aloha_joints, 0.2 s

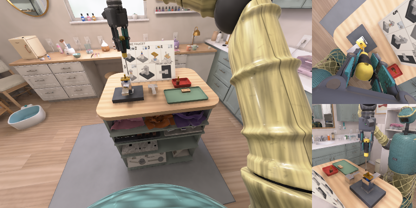R joints 128 4 73 63 129 98 13, 776 116 317, -1 0 -100, 67 -74 -1, 30. Torso joints 503. Base. Camera 132 -35 463, 76 -2 -65, -4 -100 -2
[2.232, 0.075, 1.280, 1.100, 2.252, 1.710, 0.228, 0.27, 0.503, 0.000, 0.000, 0.000]

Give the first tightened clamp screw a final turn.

[2.234, 0.077, 1.280, 1.104, 2.250, 1.705, 0.232, 0.19, 0.503, 0.000, 0.000, 0.000]
